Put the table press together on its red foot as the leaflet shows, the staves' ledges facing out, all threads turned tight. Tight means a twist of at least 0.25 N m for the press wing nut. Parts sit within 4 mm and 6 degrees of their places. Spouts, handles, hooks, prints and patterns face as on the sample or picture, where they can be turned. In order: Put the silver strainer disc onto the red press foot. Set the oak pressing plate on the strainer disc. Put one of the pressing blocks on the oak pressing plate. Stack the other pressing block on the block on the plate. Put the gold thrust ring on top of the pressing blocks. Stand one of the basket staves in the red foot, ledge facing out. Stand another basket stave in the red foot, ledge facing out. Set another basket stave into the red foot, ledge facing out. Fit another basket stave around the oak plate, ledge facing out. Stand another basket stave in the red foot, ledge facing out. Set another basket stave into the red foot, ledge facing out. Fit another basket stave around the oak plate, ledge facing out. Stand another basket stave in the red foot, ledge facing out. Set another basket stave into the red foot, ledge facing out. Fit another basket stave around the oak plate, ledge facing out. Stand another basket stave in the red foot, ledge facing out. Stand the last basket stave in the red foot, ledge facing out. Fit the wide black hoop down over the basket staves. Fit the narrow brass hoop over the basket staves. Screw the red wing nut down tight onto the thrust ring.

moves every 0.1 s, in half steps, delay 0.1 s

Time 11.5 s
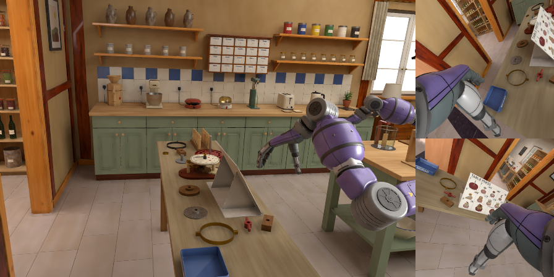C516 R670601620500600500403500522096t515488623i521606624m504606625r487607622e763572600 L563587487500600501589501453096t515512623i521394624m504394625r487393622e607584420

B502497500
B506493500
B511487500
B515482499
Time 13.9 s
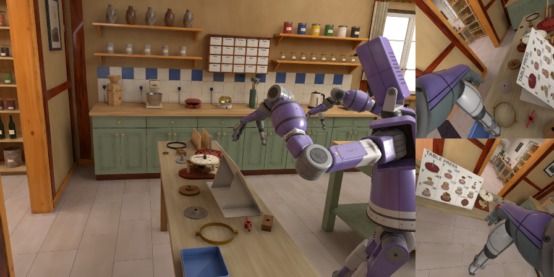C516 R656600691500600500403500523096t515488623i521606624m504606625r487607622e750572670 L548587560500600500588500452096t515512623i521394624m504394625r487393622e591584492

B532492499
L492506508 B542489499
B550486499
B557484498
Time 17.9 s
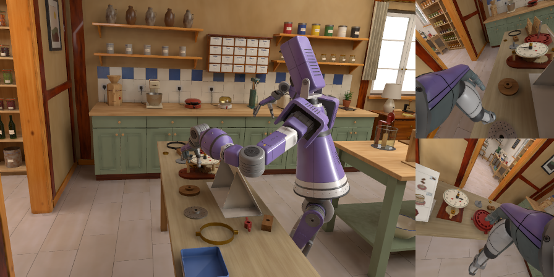C516 R596601751500600500403500525096t515488623i521606624m504606625r487607622e689572729 L491634607520596521571500429037t515489625i515418626m506456574r490460566e547598526

L510602470513520486500
L510600470513520486500
L509602473511518487500
L508600477509516487500e501548533
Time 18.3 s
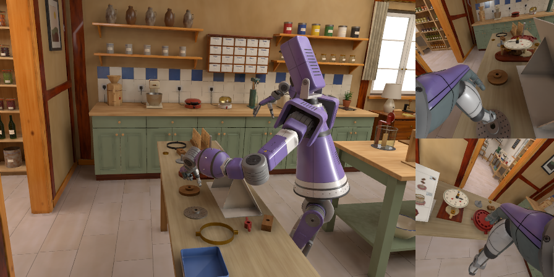C516 R596601751500600500403500525096t515488623i521606624m504606625r487607622e689572729 L493655601533591526561501420037t515489625i515418625m506456574r490459566e551605527

L506598484506514490500e497544540
L504582491504510493500
L503562495
L501536498499502498500
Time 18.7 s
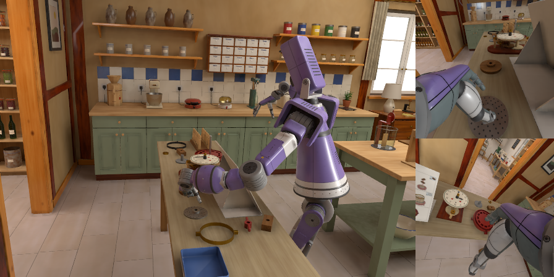C516 R596601751500600500403500525096t515488623i521606624m504606625r487607622e689572729 L495674598542587527554501416037t515489625i515418625m506456574r490459566e551615534

L500514500
hold
hold
hold
L500512500
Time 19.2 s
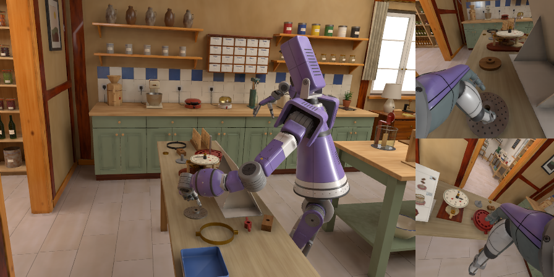C516 R596601751500600500403500525096t515488623i521606624m504606625r487607622e689572729 L495677598542587527553500415037t515489625i515418625m506456574r490459566e551617537

L500524500
L501538502
L501542502
L501540502
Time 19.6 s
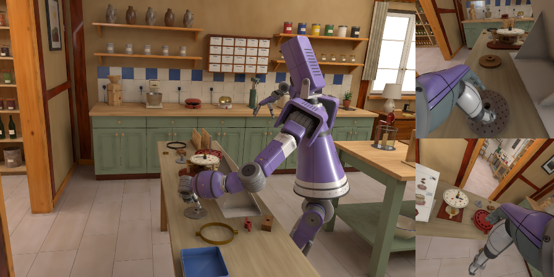C516 R596601751500600500403500525096t515488623i521606624m504606625r487607622e689572729 L495682598542587527553500415037t515489625i515418625m506456574r490459566e551619539

L500532500
L500518500
hold
hold
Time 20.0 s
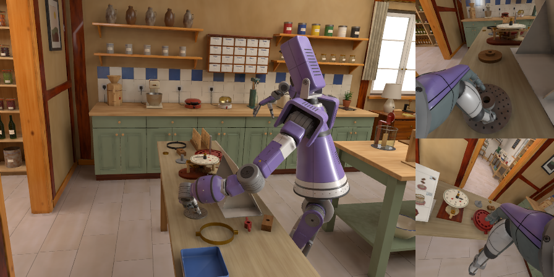C516 R596601751500600500403500525096t515488623i521606624m504606625r487607622e689572729 L495688598542587527553500415037t515489625i515418625m506456574r490459566e550622543

hold
Lt500496500i500505500
hold
Lt500496500i500505500
Lt500496500i500505500
Lt500496500i500505500
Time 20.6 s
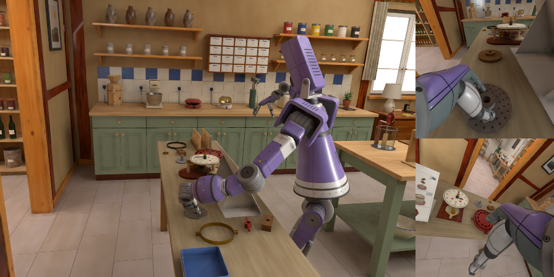C516 R596601751500600500403500525096t515488623i521606624m504606625r487607622e689572729 L495688598542587527553500415031t515485625i515423625m506456574r490459566e550622543

Lt500496500i500505500
Lt500496500i500505500
Lt500495500i500505500
Lt500495500i500502500
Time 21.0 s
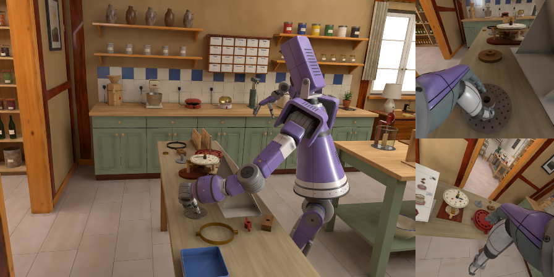C516 R596601751500600500403500525096t515488623i521606624m504606625r487607622e689572729 L495688598542587527553500415024t515481625i515428625m506456574r490459566e550622543

Lt500498500i500499500
Lt500494499i500506499m500500499r500500499
Lt500489497i501513497m500500497r500500497
Lt501484496i502518495
Lm500500497r500500497
L500490500t501484497m500500497r500500497
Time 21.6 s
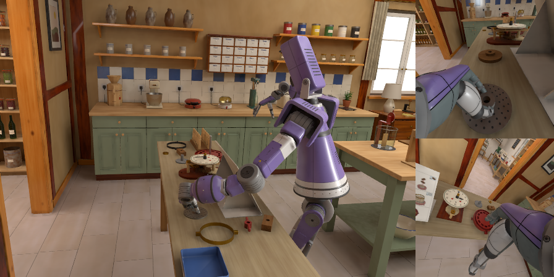C516 R596601751500600500403500525096t515488623i521606624m504606625r487607622e689572729 L495688598542587527553500415020t515478624i515430625m506456572r490459564e550622543

L500472500i502516496m500500497
L498444501501504502500m500500497r500500497
L495416504501510502500t502483496m500500497r500499497
L492396508502514499500
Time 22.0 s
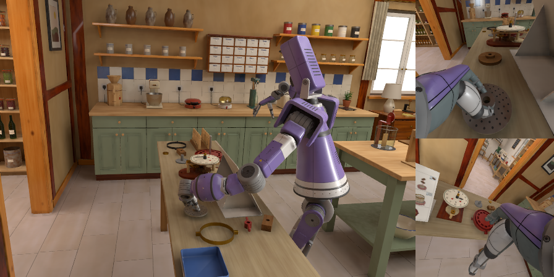C516 R596601751500600500403500525096t515488623i521606624m504606625r487607622e689572729 L495683598542587526552500415020t515478625i515431625m507456569r490459561e551620540

L494390508502516499500m500500497r500499497e478456481
L495384505502516499500e477452484
L501388502499518498500t502484496m500500497r500499498e478456490
L502388499499518498500
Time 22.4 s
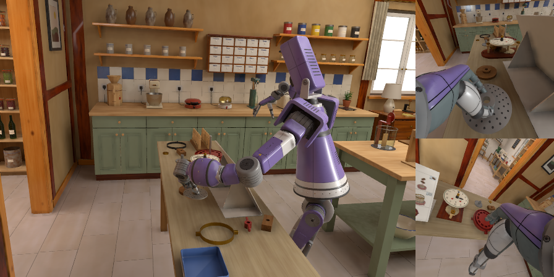C516 R596601751500600500403500525096t515488623i521606624m504606625r487607622e689572729 L494661599544587522543501410019t515478624i515431625m507456565r490458557e547611536

L505392496500518500500
L503404495500516500500
L505432495499512498500
L503460495499508498500
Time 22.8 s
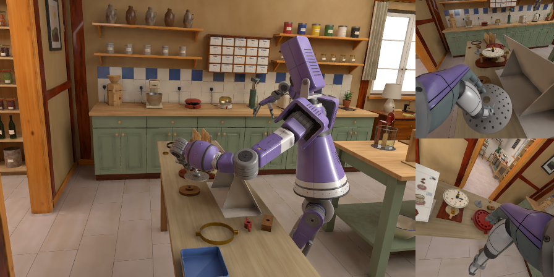C516 R596600751500600500403500525096t515488623i521606624m504606625r487607622e689572729 L494638598547587516531500405019t515478624i515431625m507456563r490457556e542603535

L501482498
hold
hold
hold
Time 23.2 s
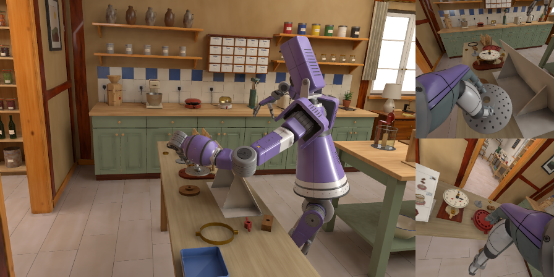C516 R596601751500600500403500525096t515488623i521606624m504606625r487607622e689572729 L495633598548587514528500404019t515478624i515431625m507456563r490457556e541602536

B502497497
B507491492
B512485486
B517479480
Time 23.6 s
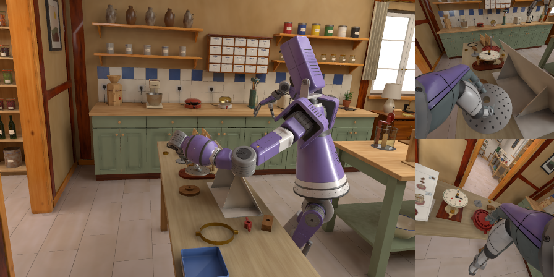C516 R597600752500600501403500526096t515488623i521606624m504606625r487607622e689572730 L495633600548587514527500404019t515478624i515431625m507456563r490457556e540602538

B521474475
B525469471
B527467469
B529464466
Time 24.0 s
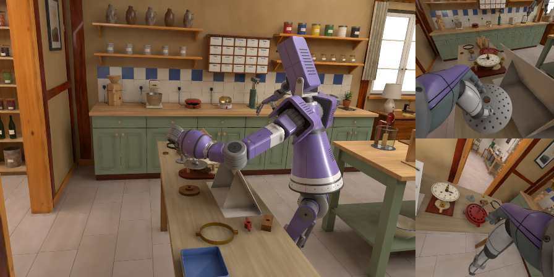C516 R604600768500600500405500532096t515488623i521606624m504606625r487607622e695572739 L492633623549587510520500402019t515478624i515431625m507456563r490457556e533602558

B530462464
B530463465
B529464466
B527465467
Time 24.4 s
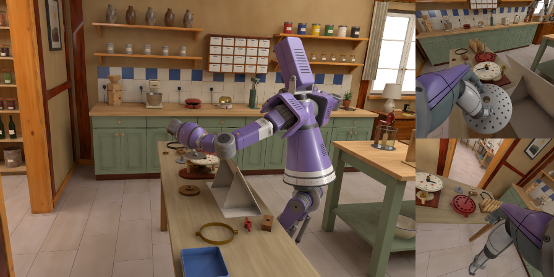C516 R617601790500600500409500542096t515488623i521606624m504606625r487607622e704572751 L490633657550587505510500401019t515478624i515431625m507456563r490457556e524602587

B525468470
B522473474
B518478479
B514483483
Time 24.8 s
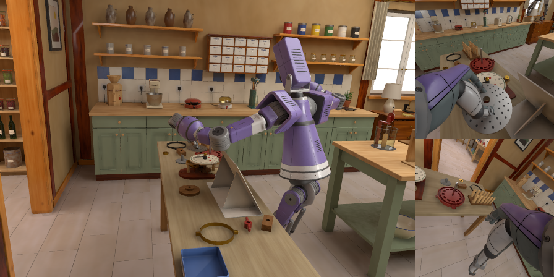C516 R629601808500600500413500550096t515488623i521606624m504606625r487607622e713572761 L492633686550587500501500400019t515478624i515431625m507456563r490457556e520602613

B509489489
B505495495
B506496495
B514491487
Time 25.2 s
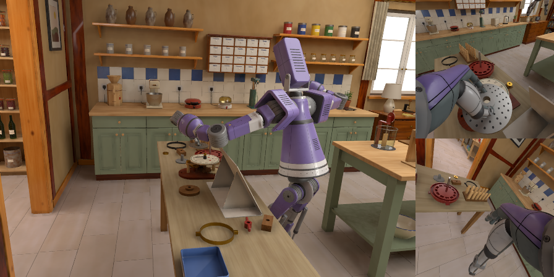C516 R635601814500600500415500553096t515488623i521606624m504606625r487607622e717572764 L493633698550587499498500400019t515478624i515431625m507456563r490457556e518602624

B526483476
B537475466
B546468459
B550465455
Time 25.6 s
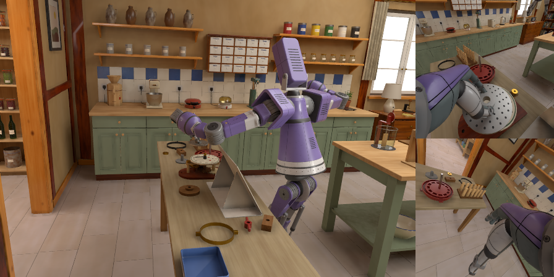C516 R641600823500600501419500558096t515488623i521606624m504606625r487607622e720572770 L492633716550587496492500400019t515478624i515431625m507456563r490457556e513602642

B553463452
B551464453
B548466455
B542471461
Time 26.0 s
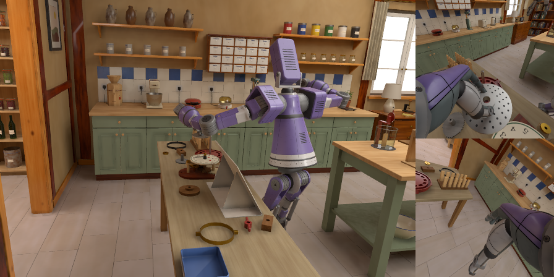C516 R658601847500600500427500568096t515488623i521606624m504606625r487607622e729572782 L496633761549587489478500402019t515478624i515431625m507456563r490457556e507602684

B535476468
B524484478
B512492488
hold
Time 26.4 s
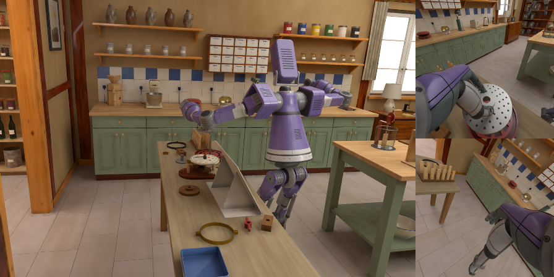C516 R672601862500600500434500575096t515488623i521606624m504606625r487607622e736572790 L502634792547587484469499405019t515478624i515431625m507456563r490457556e506602714

hold
hold
Lt500484496m500499499r500499499
hold
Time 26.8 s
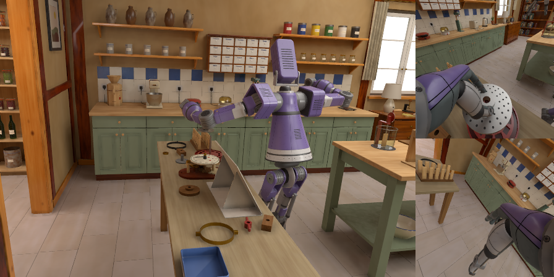C516 R673600860500600500434500576096t515488623i521606624m504606625r487607622e736572790 L502633791547587484468500405019t515478624i515431625m507456563r490457556e505602715

hold
hold
hold
hold
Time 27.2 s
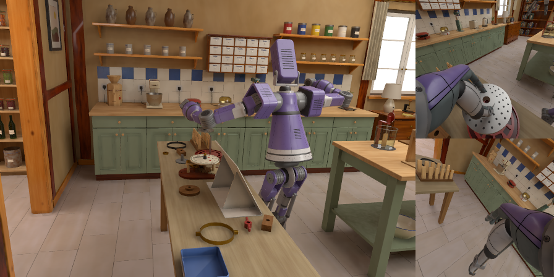C516 R673601861500600500434500576096t515488623i521606624m504606625r487607622e736572790 L503633792547587484468500405020t514478624i515431625m507455562r490456555e506602715

L502500501
L510506507
L520512513
L538518518
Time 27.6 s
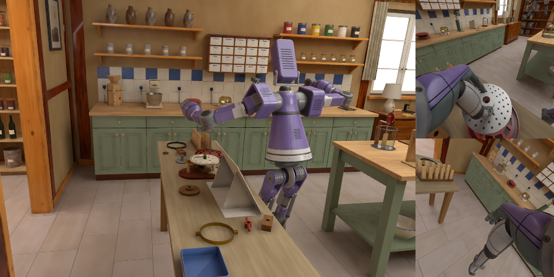C516 R673601861500600500434500576096t515488623i521606624m504606625r487607622e736572790 L503634793547587484468500405020t514478624i515431625m507455562r490456555e506602715

L547520520
L535524513t503484496
L514526504
L502518501
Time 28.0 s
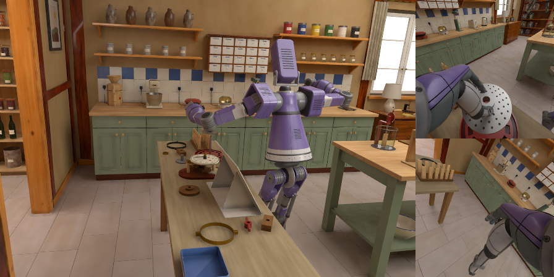C516 R673601861500600500434500576096t515488623i521606624m504606625r487607622e736572790 L511638796547587484468500405020t514478624i515431625m507455562r490456555e507605715

hold
L500500500
hold
L500500500
